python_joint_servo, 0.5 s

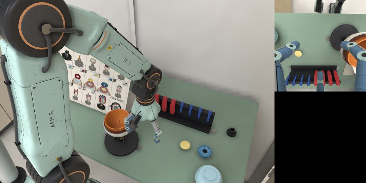R joints 14 -1 137 4 36 -83, 282 -66 982, 1 1 -100, 40 92 1, 105, tips 0 -61 147, 53 30 147, -52 30 147. Torso joints 276. Base. Camera -131 -339 1646, 58 42 -70, 54 -84 -6
arm.servo_j([0.236, -0.021, 2.399, 0.077, 0.629, -1.454])
arm.gripper.move(0.105)
arm.move_thumb(0.000, -0.061, 0.147)
arm.move_index(0.053, 0.030, 0.147)
arm.move_middle(-0.052, 0.030, 0.147)
torso.move(0.276)
base.move(0.000, 0.000, 0.000)

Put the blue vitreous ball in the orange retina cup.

arm.servo_j([0.615, 0.200, 2.236, 0.135, 0.597, -1.882])
arm.gripper.move(0.106)
arm.move_middle(-0.053, 0.031, 0.147)
